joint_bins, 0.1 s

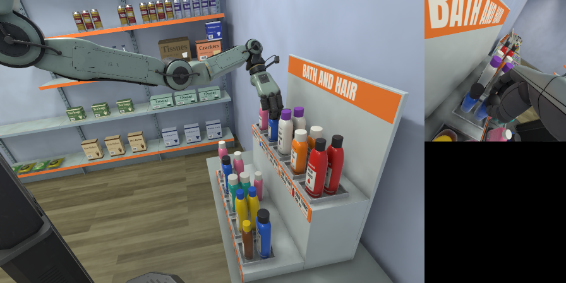R joints 16 61 38 -38 -107 108, 723 -318 369, 8 -8 -99, -65 -76 1, 25, tips 20 33 148, 31 78 150, 9 77 149, -13 52 67. Torso joints 840. Base. Camera -33 -722 748, 60 62 -50, 66 -74 -12

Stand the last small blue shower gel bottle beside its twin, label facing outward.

128 128 128 128 128 128 26 127 119 130 129 133 129 128 132 129 128 128 128 128 128 128 128
